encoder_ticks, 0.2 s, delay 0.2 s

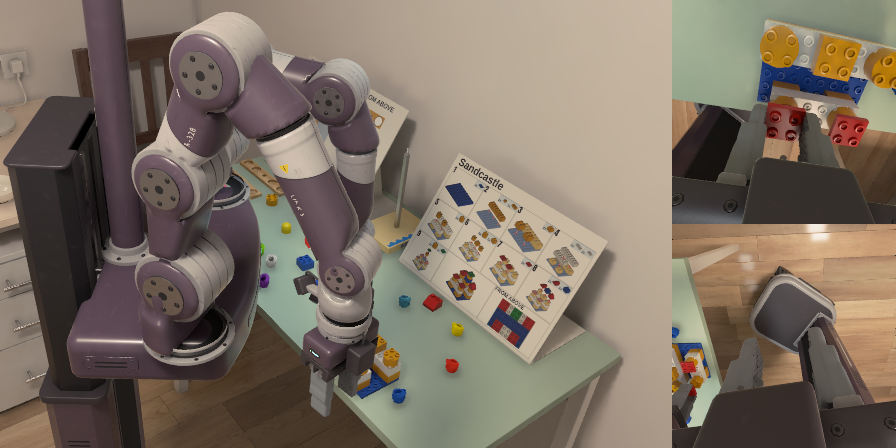R joints 24 1 7 141 -1 31 23, 268 -283 321, -1 0 -100, -72 -69 1, 42. L joints -20 21 59 95 -1 3 56, 319 94 96, 1 0 -100, 57 -82 1, 31. Torso joints 805. Base. Camera 189 -956 1057, 7 83 -56, 100 -4 7
2321,2060,2131,3651,2042,2404,2306,42,1818,2292,2724,3134,2036,2083,2687,31,805,0,0,2048

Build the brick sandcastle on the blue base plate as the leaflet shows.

2321,2061,2128,3652,2042,2403,2306,42,1798,2309,2743,3104,2028,2085,2711,0,806,0,0,2048
